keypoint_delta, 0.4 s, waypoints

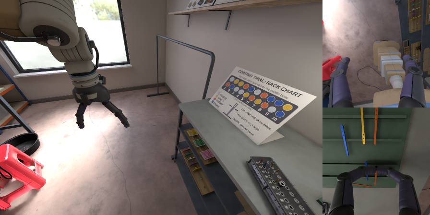R 707 485 -76, 0 100 1, 25 1 -97, 0, tips 0 -8 130, 0 8 131. L -192 277 283, 0 100 0, 100 0 3, 126, tips 0 75 146, 0 -74 147. Base. Head -2 36. Camera 1335, 0 59 81, 100 0 0

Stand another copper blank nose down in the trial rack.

R467481531489494535462499527t500504497i500493496 L500500500500500500500500500
